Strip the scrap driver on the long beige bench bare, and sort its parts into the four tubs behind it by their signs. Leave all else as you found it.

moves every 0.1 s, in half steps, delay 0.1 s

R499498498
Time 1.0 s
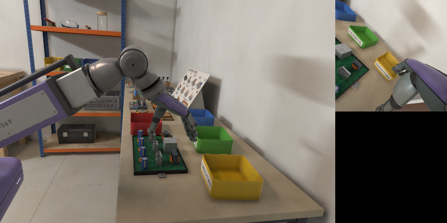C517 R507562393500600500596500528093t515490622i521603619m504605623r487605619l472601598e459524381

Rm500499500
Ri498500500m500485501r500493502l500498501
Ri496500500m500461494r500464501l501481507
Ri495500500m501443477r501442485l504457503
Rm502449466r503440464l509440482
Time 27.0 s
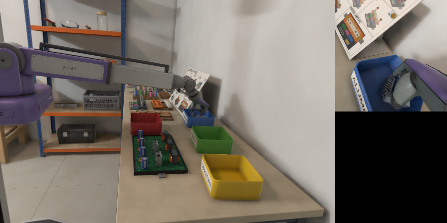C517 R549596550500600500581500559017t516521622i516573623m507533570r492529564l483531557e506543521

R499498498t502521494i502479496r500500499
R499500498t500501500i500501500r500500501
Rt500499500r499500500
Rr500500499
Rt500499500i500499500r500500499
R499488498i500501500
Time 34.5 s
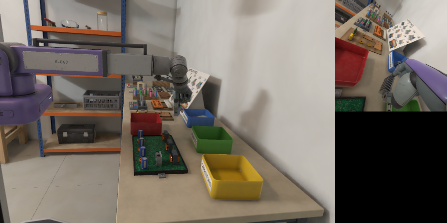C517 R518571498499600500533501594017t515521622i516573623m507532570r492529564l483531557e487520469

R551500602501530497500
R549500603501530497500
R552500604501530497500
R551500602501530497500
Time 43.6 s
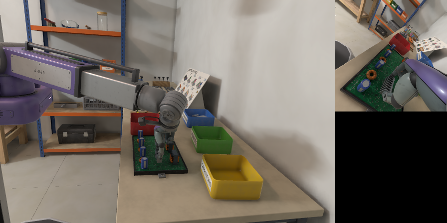C517 R498591427501600500483500599016t515521622i517574623m507532576r492529569l484530560e483538409

R515418546500502500500
R523428571t506539482m500500497r500500497l500501499
R529446587
R533466597
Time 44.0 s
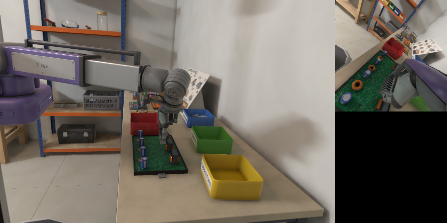C517 R501576436500600500484500599016t515522622i517574623m507531572r492528566l483530557e485525417

R534480603500502500500t506539483i504459485m500501499r500501498
R533490606
R534496605502502499500
R534498605
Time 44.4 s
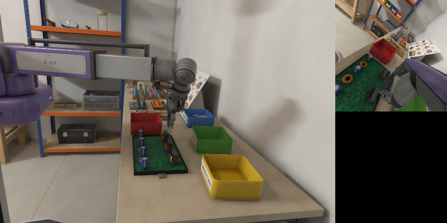C517 R509571458500600499485501599016t516522622i516574623m507532570r492529565l483531557e492520435

R534498605502502499500
R534498603
R534500605502502499500
R534500605502502499500
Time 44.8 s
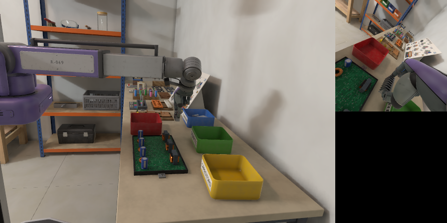C517 R516571480500600499486501599016t516521622i516574623m507532570r492529565l483531557e499520454

R534498605
R534498605502502499500
R534500605
R536500604501502497500
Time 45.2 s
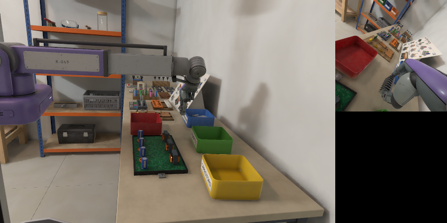C517 R524571503499600499487500599016t516521622i516574623m507532570r492529565l483531557e506520473

R536498604501502497500
R534498605502502499500
R533504601502502499500
R535514600
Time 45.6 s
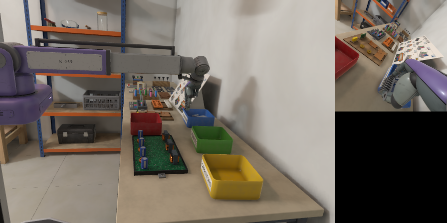C517 R531571525500600500488500599016t516521622i516574623m507532570r492529565l483531557e514520493

R530536589501502497500
R522566564
R513586536502502499500
R505594513
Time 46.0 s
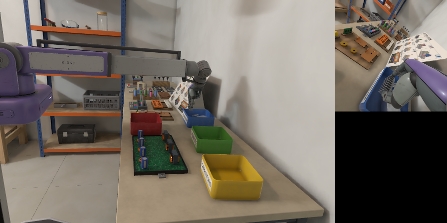C517 R538578544500600499489501599016t516521622i516574623m507532570r492529565l483531557e520527510

R501578502
R498554496
R498528496
R498510496
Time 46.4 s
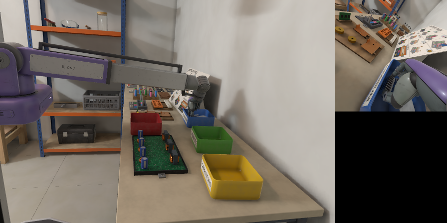C517 R538595547500600500489500599016t516521622i516574623m507532570r492529565l483531557e521542511

hold
hold
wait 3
R498496496
hold
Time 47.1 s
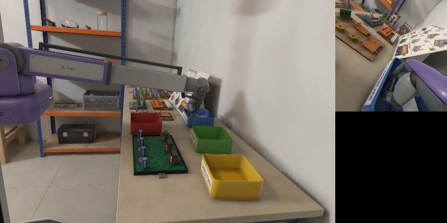C517 R538597546500600500489500599016t516521622i516574623m507532570r492529565l483531557e521543511

hold
Rt503539483r499500498
hold
Rt502531489i504468491r500500499
R499498498t501511498i501489499
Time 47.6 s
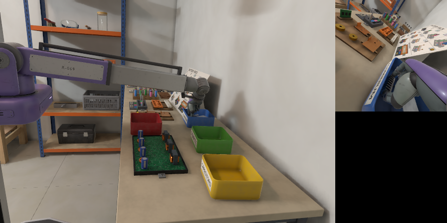C517 R538597546500600500489500599016t515522622i516574623m507532570r492529564l483531557e521543511

Rt501500500i500501500r501500500
R499500498t501500500
Rt501500500
R499496498t501500500i501500500r499500500
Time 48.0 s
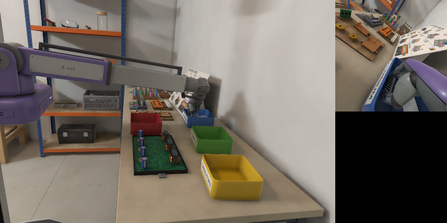C517 R539597546500600500489500599020t516519622i515576623m507532570r493529565l483531557e521543511

R499488498t500498499i500502500
R497472499t500493499i500507500m500501505r499500503l500500503
R495456493500502500500t499491500i499509500m500502509r500499505l500500505
R488442470500510500500t499495500i499505500m500502509r499502509l500501509
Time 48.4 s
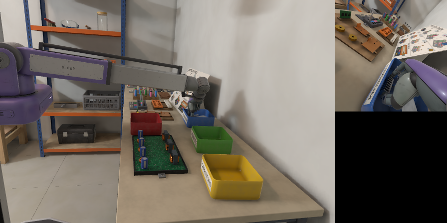C517 R538595546500600500489500599024t516517622i516579623m507533571r492529566l483531558e521542511

R476438443500518500500t499499500i499501500m500503509r499502507l500500505
R467452419500524500500i500498500m499502507l500500503
R462470403500526500500t500501500i500498500m500501503r500501503l500500502
R458484398500526500500m500501502r500501503l500501502
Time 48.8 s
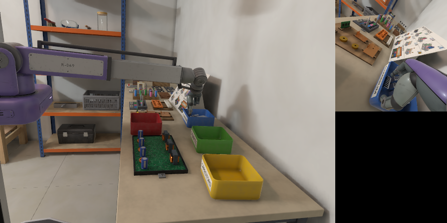C517 R534583536500600500501500600032t515512622i515583623m507536583r491530574l482531565e513532501

R457490396500526500500m500501502l500501506
R458494398500528500500
R458498398498528501500r500500501l500501502
R458498398498526501500m500500501l500501501
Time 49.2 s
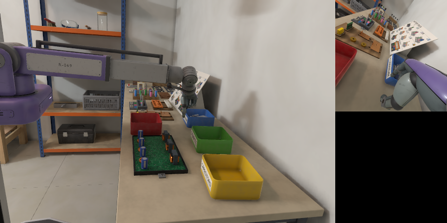C517 R526581514500600501521499598031t515513622i515582623m506537585r491531578l482532569e498530481

R458498398500526500500m500500501
R457498396500528500500
R457500396498528501500l500500501
R458500398498526501500
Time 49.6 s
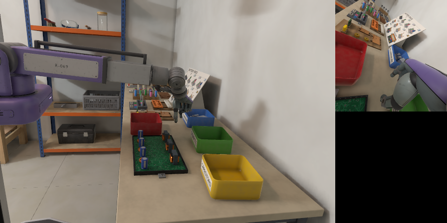C517 R517581492501600501541499591031t515513622i515582623m506537586r491531579l482532570e484530464

R458498398498526501500
R458498398498528501500
R458498398498528501500
R458500398500526500500
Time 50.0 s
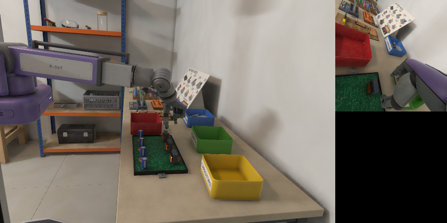C517 R507581468500600500560500580031t515513622i515582623m506537586r491531579l482532570e467529444

R458500398500526500500
R458500398498528501500
R459500400498528501500
R461502399498526501500
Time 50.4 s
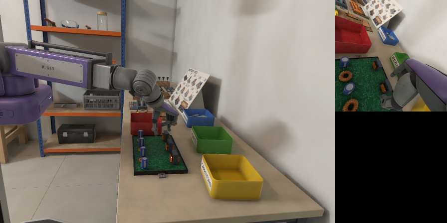C517 R500581449500600501573499568031t515513622i515582623m506537586r491531579l482532570e457530433

R460506397498526501500
R461514399498526501500
R462524408498526501500
R471544430498522501500
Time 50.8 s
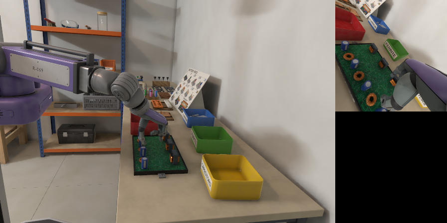C517 R491583427501600501585499552031t515513622i515582623m506537586r491531579l482532570e446531419

R482560456498514501500
R493552479498506501500
R500534494498502501500
R500516500
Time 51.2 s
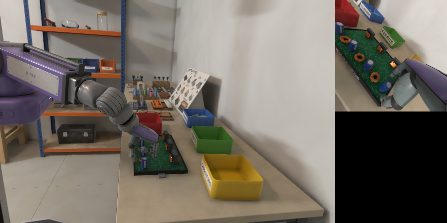C517 R487593417500600501591499542031t515513622i515582623m506537586r491531579l482532570e441539413

hold
hold
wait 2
R501500502
hold
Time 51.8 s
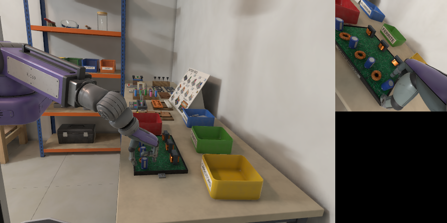C517 R487596417500600500591500542031t515513622i515582623m506537586r491531579l482532570e441541413

R501500502
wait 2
Rt500501500i500497500
Rt500504500i500494500
hold
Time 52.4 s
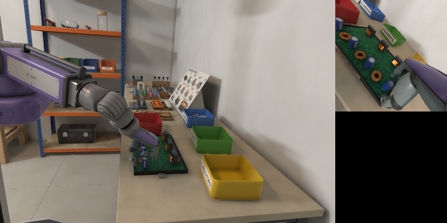C517 R487596417500600500591500542029t515514622i515580623m506537586r491531579l482532570e442541413

Ri500495500
Rt500502500i500495500
hold
Rt500502500i500496500
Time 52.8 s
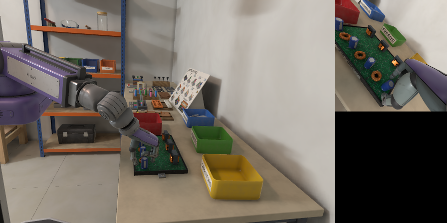C517 R487596417500600500591500542023t515517622i515574623m506537586r491531579l482532570e442541413

Rt500503500i500496500
Ri500496500
Rt500504500i500496500
Rt499504500i500495500
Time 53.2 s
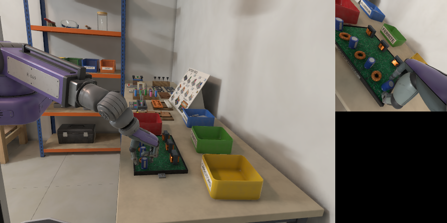C517 R487596417500600500591500542018t516520622i515569623m506537586r491531579l482532570e442541413

Rt499505500i500495499
Rt500505500i501495499
Rt500505500i500498500
Rt500505500i500501500
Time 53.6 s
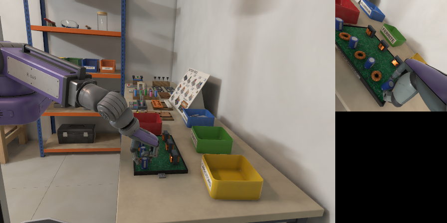C517 R487596417500600500591500542009t515525622i516563622m506537586r491531579l482532570e442541413

Rt500505500
Rt500505500i500498500
Rt500500499i501496499
Rt500499499i501495499
Rt501509498i501494499r500500499
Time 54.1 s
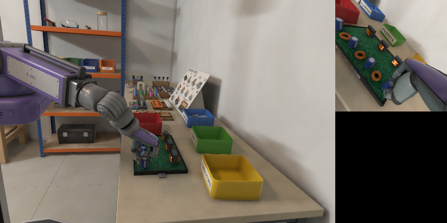C517 R487596417500600500591500542006t515529622i516563622m506537586r491531579l482532570e442541413

Rt503523492i503481494m500498497r500499496l501499498
Rt504535484i505469487m500498496l501499496
Rt505537481i507465484m500498496r500499496l502499496
Rm500498496r500499496l502500496
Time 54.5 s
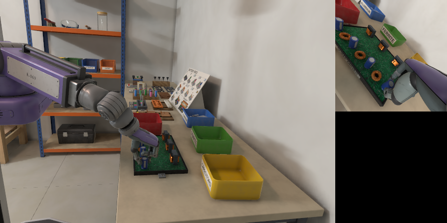C517 R487596417500600500591500542002t515531622i517561622m506535584r491531576l482531568e442541413

Ri506466484m500498496r500499496l502500496
R500496500m500499496r500499496l501499496
R500492500m500499496r500499496l500499496
R500490500m500499496r500499496l500499496
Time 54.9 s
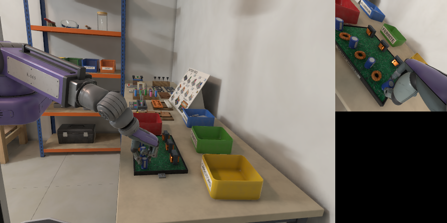C517 R487596417500600500591500542001t515531622i516561622m506533579r492530572l484531563e442541413

R501484502m500499496r500499496
R501472502m500499496r500499496l500501498
R504466498t505535482m500500496r500500496
R525452492
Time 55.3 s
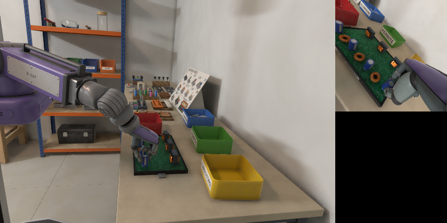C517 R487593417500600500591500542000t515531622i516561622m507532574r492528568l483530558e442538413

R549440487m500500497r500500497l501500499
R575446482500502500500
R590462478
R600478474
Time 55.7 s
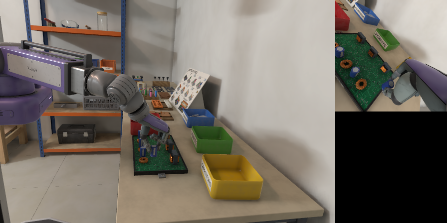C517 R497582415500600500591500542000t515531622i516561622m507532571r492528565l484531557e451530411

R602486473
R603492473
R603496473
R603500473499502498500
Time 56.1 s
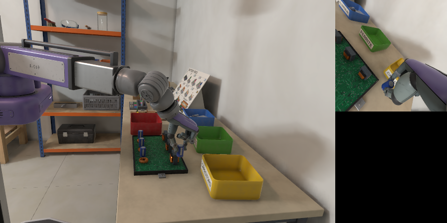C517 R519579409499600500591501541000t515531622i516561622m507532570r492528565l484531556e472527405

R602500475
R602502475
R600506474
R593526475499502498500
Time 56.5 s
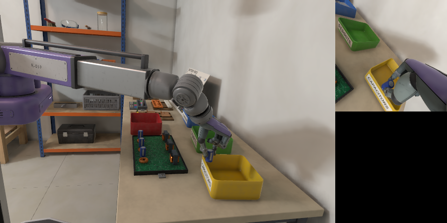C517 R544579403499600500591501541000t515531622i516561622m507532570r492528565l484531556e500528397

R580548480
R553566487
R527572493
R509558496
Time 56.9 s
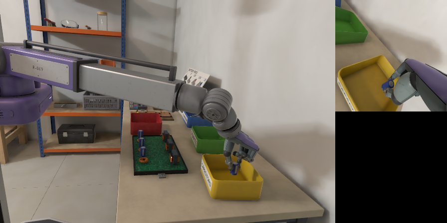C517 R558588399499600500592501540000t515531622i516561622m507532570r492528565l484531556e511535394

R500536500
R496516502
hold
hold
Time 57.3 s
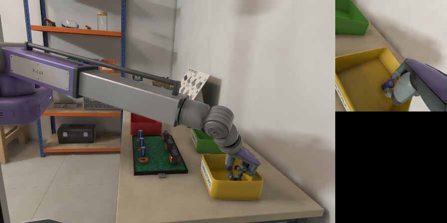C517 R560597399500600500592500540000t515531622i516561622m507532570r492528565l484531556e513544394

hold
hold
Rt506535482r500501498
R497496499
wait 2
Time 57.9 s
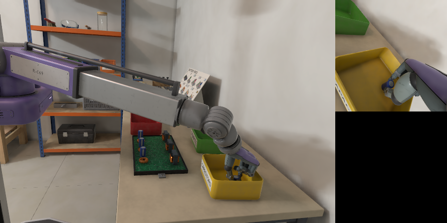C517 R560597399500600500592500540000t515531622i516561622m507532570r492529565l484531556e512544394

hold
Rt503519493i503482494r500500499
R498500501t499500500i500501500r500499500
Rt500499500r499500500
Rr500500499
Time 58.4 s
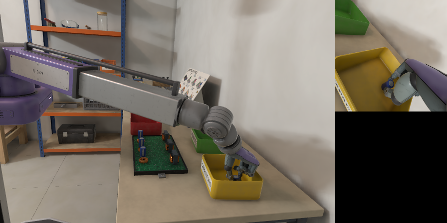C517 R559597399500600500592500540002t515530622i517563622m507532570r492528565l484531556e512544394

R498496501t501500500i500499500r500501499
R498490501t501499499i499500500
R498472501t500496499i499504500m500500501r500500501l500500501
R493452503t500492499i499509500m500500506r499501504l499500505
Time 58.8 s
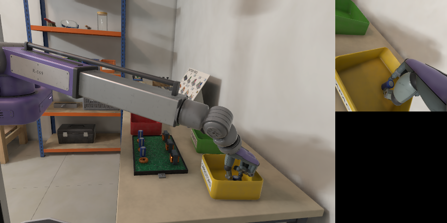C517 R559597399500600500592500540004t515529622i516564622m507532570r492529565l484531556e512543394

R469438515502494499500t500494500m500502510r499501506l500499507
R442434528502486499500t500497501i500505500m500502507l499501509
R417450541500482500500m500501504r500501503l500501505
R405468548500480500500m500501503r500501503l500501503
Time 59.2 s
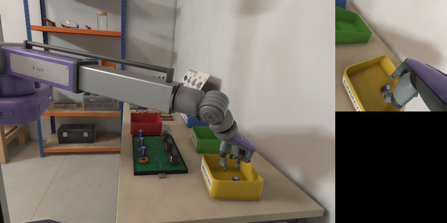C517 R554586402500600500590500544015t515522622i515572623m507533579r492530571l483530563e507534396

R398484553501480502500t500501500m500501503r500501503l500501502
R397492553501480502500m500501503r500501503l500501502
R397496553501480502500m500501503r500501503l500501502
R395498554501478502500m500501503r500500503l500501505
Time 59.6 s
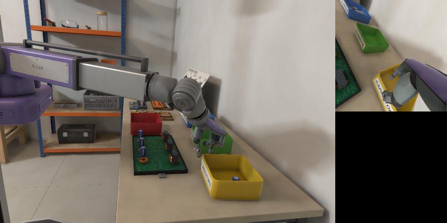C517 R533581412500600500583500556016t515523622i515572623m507534582r492531575l482532566e489530403

R397500553500478500500m499501503
R397500553501480502500m499501503
R397502553501480502500
R397508553501478502500m500501501
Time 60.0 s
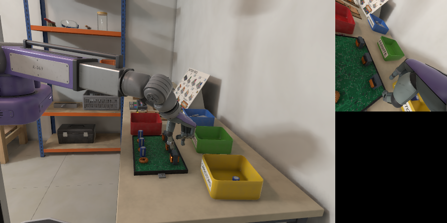C517 R509581425500600500572500569016t515523622i515572623m506536586r492531579l482532570e465529414

R398514553501478502500
R403524548501480502500
R425544537501484502500
R450560525503488501500
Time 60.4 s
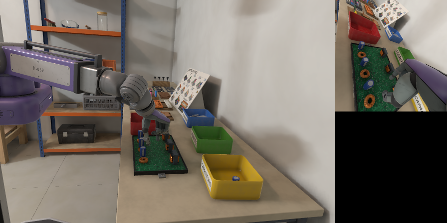C517 R490584434501600499562500578016t515523622i515572623m506536587r492531579l482532570e452532420

R475554512
R491538504
R500518500
hold
